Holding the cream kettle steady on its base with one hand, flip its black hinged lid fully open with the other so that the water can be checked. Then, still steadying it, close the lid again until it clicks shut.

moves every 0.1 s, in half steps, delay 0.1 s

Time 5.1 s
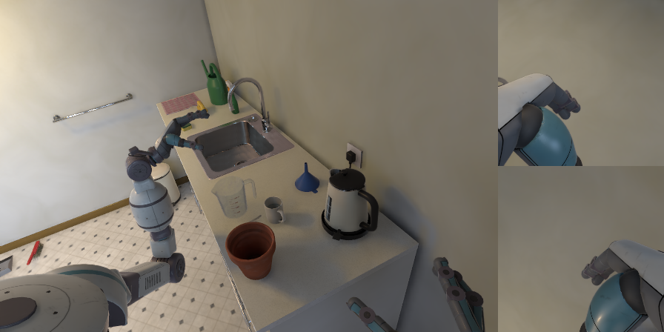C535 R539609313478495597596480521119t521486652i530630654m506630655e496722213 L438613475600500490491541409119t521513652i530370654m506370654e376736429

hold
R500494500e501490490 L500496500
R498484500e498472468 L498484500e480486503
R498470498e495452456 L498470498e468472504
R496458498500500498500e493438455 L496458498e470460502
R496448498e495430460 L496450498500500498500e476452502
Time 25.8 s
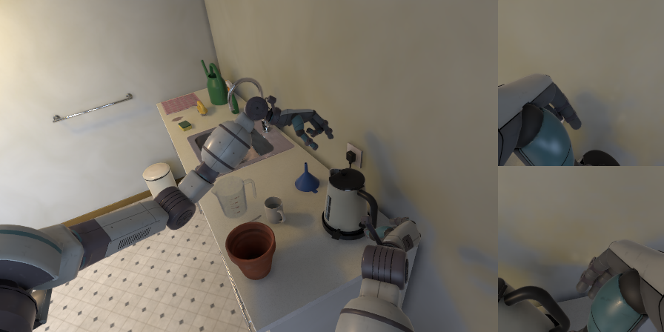C535 R570674398487561578599500517060t521518653i530598655m506598654e495670253 L540637468551560438423500436038t521482653i521402655m509446593e407661433

done
